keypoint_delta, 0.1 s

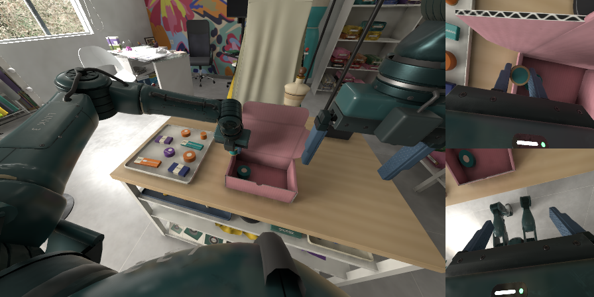R 207 187 168, 0 100 0, 96 0 -27, 110. L 43 383 417, 12 92 37, 95 0 -30, 32. Base. Head 16 42. Camera 480, 0 67 74, 100 0 0

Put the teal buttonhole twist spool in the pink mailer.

R500500500 L560496480473499511535499493 B500500500 E500500
